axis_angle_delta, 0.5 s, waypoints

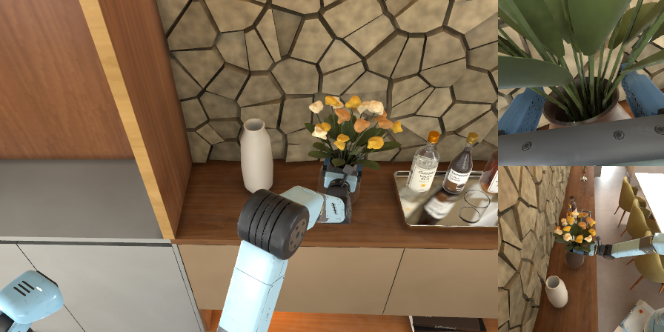R 922 281 1123, 83 55 3, 55 -83 -4, 91. Camera 76 -310 2097, 43 57 -70, 75 -66 -7

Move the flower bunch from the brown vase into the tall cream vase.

position: 0.0 -0.1 0.0; rotation: -0.50 0.87 -0.02 0.2; gripper: 8.5
